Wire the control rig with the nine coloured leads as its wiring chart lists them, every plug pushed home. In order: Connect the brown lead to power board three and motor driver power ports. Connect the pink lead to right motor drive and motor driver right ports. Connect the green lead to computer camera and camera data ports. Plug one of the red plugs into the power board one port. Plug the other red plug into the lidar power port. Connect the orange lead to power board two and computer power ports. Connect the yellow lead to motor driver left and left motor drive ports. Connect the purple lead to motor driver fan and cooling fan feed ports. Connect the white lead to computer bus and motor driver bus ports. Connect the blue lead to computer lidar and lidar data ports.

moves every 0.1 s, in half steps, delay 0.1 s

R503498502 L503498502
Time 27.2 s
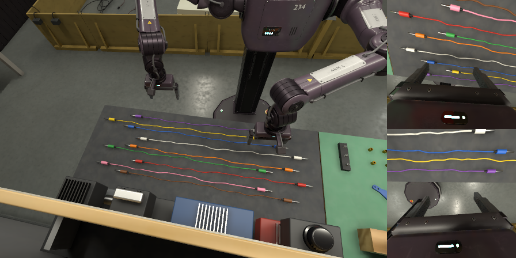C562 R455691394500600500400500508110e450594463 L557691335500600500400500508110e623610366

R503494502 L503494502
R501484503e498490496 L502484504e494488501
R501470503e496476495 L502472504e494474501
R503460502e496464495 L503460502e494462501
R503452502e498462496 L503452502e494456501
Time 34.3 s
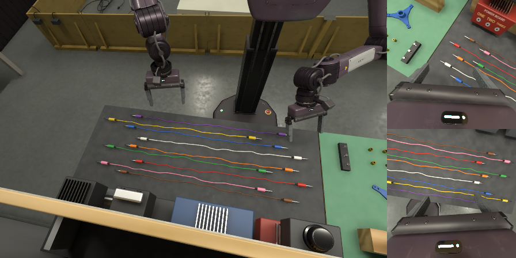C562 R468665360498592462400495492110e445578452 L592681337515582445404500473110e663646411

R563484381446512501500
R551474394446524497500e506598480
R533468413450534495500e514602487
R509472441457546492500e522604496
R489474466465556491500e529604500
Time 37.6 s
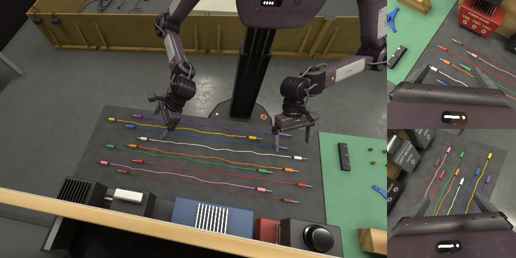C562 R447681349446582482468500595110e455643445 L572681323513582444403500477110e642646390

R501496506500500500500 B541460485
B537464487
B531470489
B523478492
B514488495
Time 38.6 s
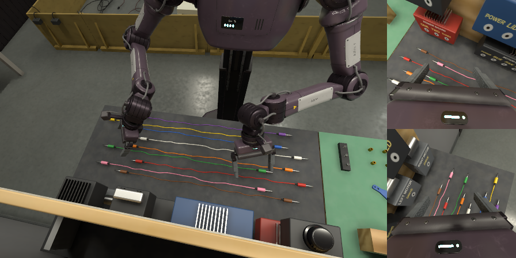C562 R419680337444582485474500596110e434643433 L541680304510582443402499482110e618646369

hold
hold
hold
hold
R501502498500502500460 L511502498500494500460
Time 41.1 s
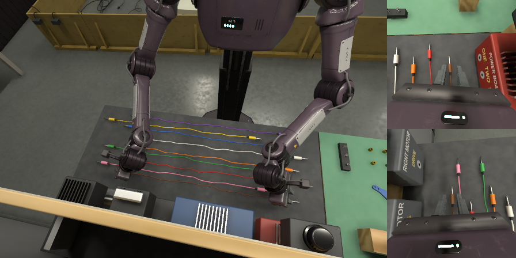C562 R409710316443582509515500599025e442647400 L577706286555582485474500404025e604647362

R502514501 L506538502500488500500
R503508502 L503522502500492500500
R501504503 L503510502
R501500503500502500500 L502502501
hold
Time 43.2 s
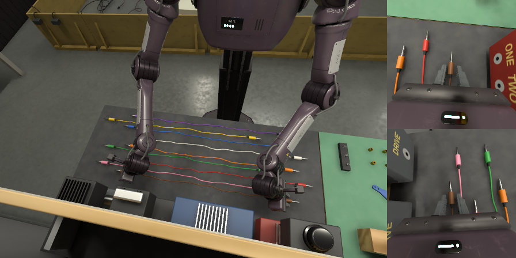C562 R409719317443582509518501598024e445648398 L579719286556582490482500402025e597648362

hold
hold
hold
hold
R500498500500500500500
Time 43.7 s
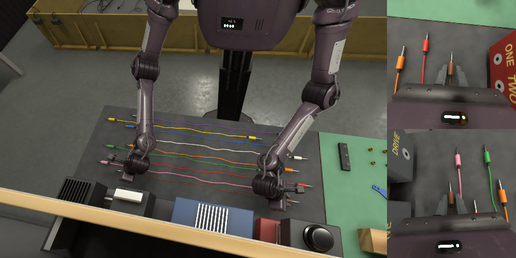C562 R409719317443582510518501598013e445648398 L579719286556582490482500402013e597648362

hold
hold
R502490501 L501490503
R502476501 L501476503
R501458503 L502460501
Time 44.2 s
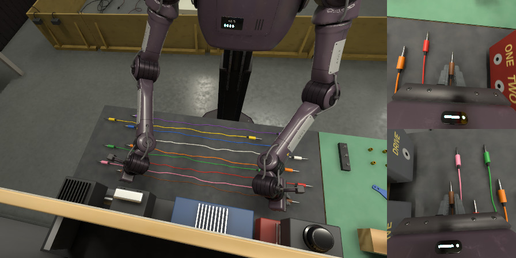C562 R409718317444582510517500598013e444648399 L579718286556582490482500402013e599648362

R501444503 L502444501
R501444503 L503446502
R502458501 L503460502
R501476503 L502476501
hold
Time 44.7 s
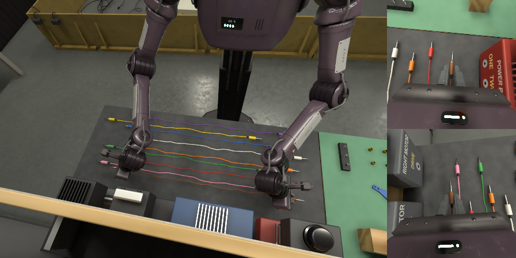C562 R409706317444582510517501598013e441646401 L579706286556582490482500402013e603646360

hold
hold
hold
R518490503500494500500 L500492507498506499500
R532482503500484500500 L499484512498514499500
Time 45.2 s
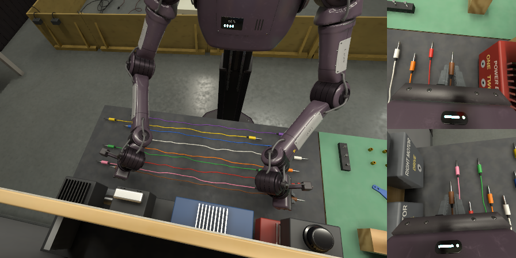C562 R409705317444582510517500599013e440646402 L579705286556582490482500402013e604646361

R547476506500476500500 L499476516499522502500
R559472507500472500500 L495472518501530503500
R574474505500468500500 L491476520500534500500
R584478502500464500500 L489480519500536500500
R590486499500462500500 L489486519500536500500
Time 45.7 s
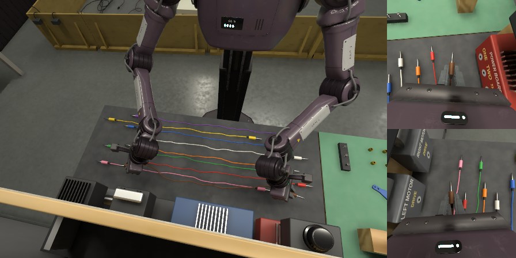C562 R425699318443582494491500600013e437646409 L576699290551582475457499410013e615646366

R592490498500464500500 L487490518500536500500
R594492497500464500500 L486492520500536500500
R595492495500464500500 L486494520500536500500
R595496495500462500500 L487496518500536500500
R594498494500462500500 L486498517500538500500
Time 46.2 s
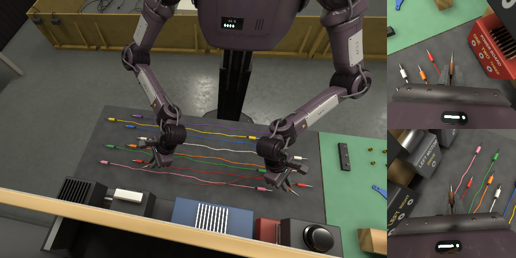C562 R451697317448582475457500590013e434644408 L573697295540582459428500430013e624644372

R591500495500464500500 L485500514500538500500
R591504495501464498500 L485504514500536500500
R591508492501462498500 L485508514500536500500
R589512494500462500500 L485512514500536500500
R588512493498462499500 L484512513500536500500
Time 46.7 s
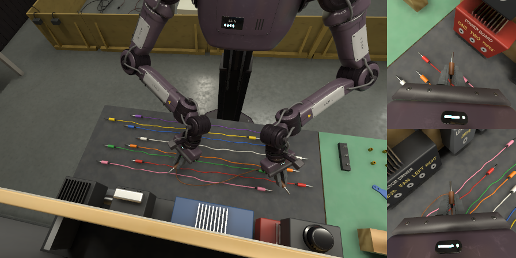C562 R474698316458582460431500572013e436644404 L569698298525582449410500456013e629644377

R588514493499464497500 L484512513499536502500e520494524
R588514493501464498500 L484514513499538502500e521492522
R588514493500462500500 L485514511500538500500e516496523
R587514490500462500500e522502469 L484514513500536500500
R585516486500464500500e529504469 L483516507500536500500
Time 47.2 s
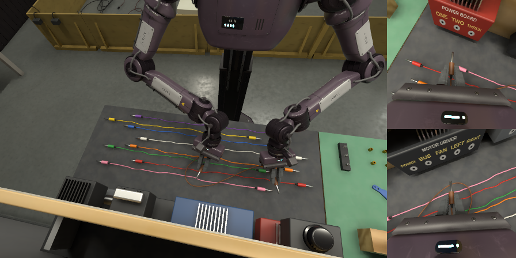C562 R500703313477582447408500540013e442644394 L564702301503582443400500494013e635642385

R570522468501468498500e537510475 L480522486500534500500
R552526449499474497500e543512476 L478526465500528500500
R522520433498484499500e540508477 L480520445500516500500
R496512429e533504477 L482512434
R485504441e525500478 L487506442
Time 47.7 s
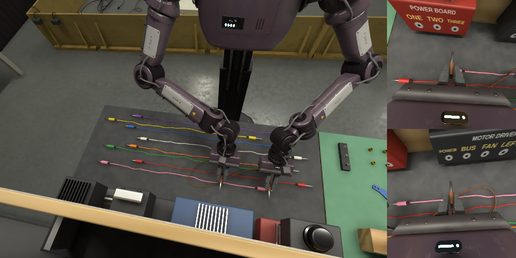C562 R515708300490582443402500517013e452646387 L559708292490582444402500518013e630645380

R488500458e520498482 L488498458
R492498477500500500500e514498487 L493494475
R497496491 L498496492
L501498498
hold
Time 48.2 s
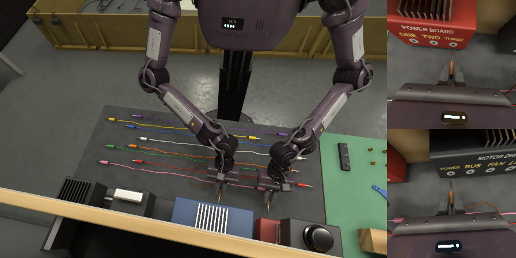C562 R513709291490582444402500517013e455646384 L557709283490582444402500518013e626646377

hold
hold
hold
R499498502 L498498503
R496498502 L495498504
hold
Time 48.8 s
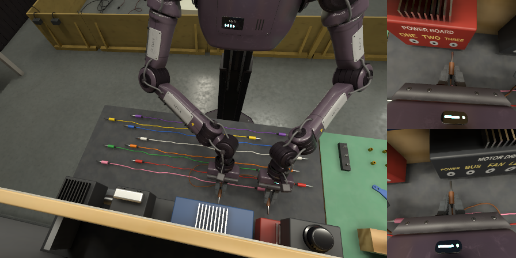C562 R513709291490582444402500517013e455646384 L557709283490582444402500518013e626646377

hold
R499500502
hold
hold
R498498499 L500498500
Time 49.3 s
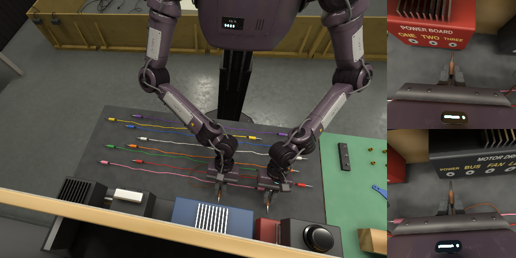C562 R512709291490582444402500517013e455646384 L557709283490582444402500518013e625646377

R495498489 L498498489
R492500480 L494498477
R493500478 L494498477
R497500483 L495496482
R496498485 L496498485
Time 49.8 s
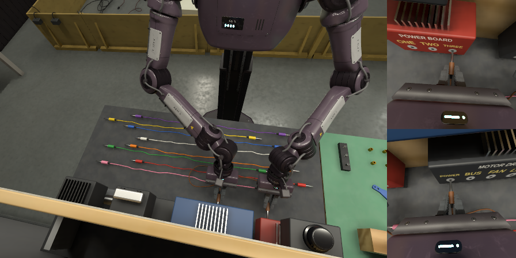C562 R511709286490582444402500517013e457645382 L556709278490582444402500518013e622646374

R495496482 L497496483
R493498471 L494498474
R493500471 L492498470
R493500471 L492498473
R493500471 L494498474
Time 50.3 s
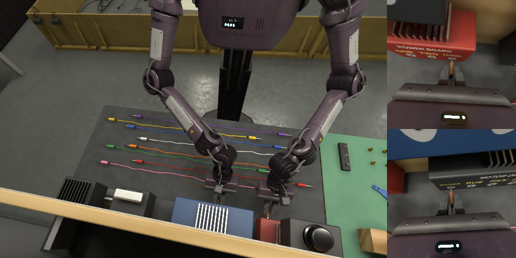C562 R510709281490582444402499517013e460645380 L555709273490582444402500518013e618647370

R493500468 L493500471
R495500472 L492500473
R495500479
R497500483
R498500489 L497498491
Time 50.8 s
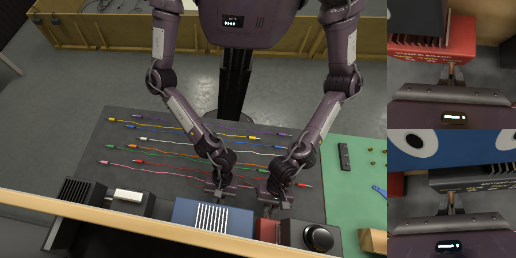C562 R510709279489583445402499517013e462644378 L555709271491583445402501518013e616647368

R499500494 L498498496
R498500499 L497498501
R499500502 L498498503
hold
hold
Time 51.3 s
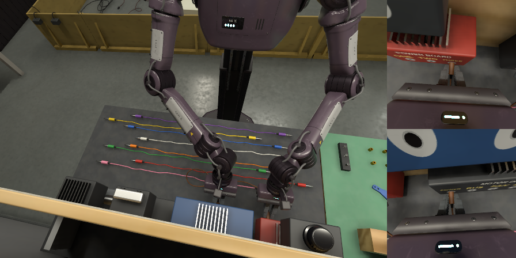C562 R510709279490582444402500517013e460644379 L555709271490582444402500518013e617647369

R499500502498500499514 L498498503499500502517
R499500502498500499511
hold
hold
L501498503
hold
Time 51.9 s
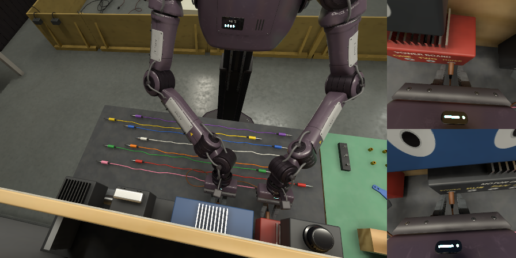C562 R510709279490582444402500517026e460644379 L555709271490582444402499518030e618647370

R502492511 L502492508
R505480525 L504484519
R498472545500502500500 L506478533
R490468564500506500500 L509472547500498500500
R479472580500512500500 L511472561498494499500
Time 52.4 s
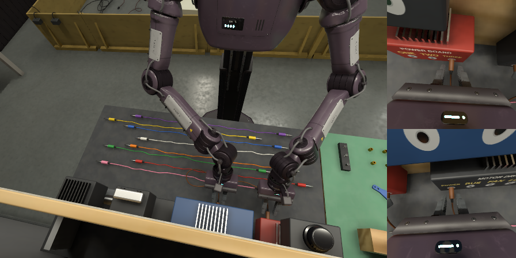C562 R510706284490582444402500518024e457645383 L556706275489582444402499518030e620647373

R470478589500516500500 L513476570498490499500e536492532
R459482588500520500500 L515482573500488500500e536490529
R446484582499522502500 L515486573500484500500e534490528
R433486573499524502500 L515488566500480500500e528488519
R421488562500528500500 L512492557500476500500e522486508
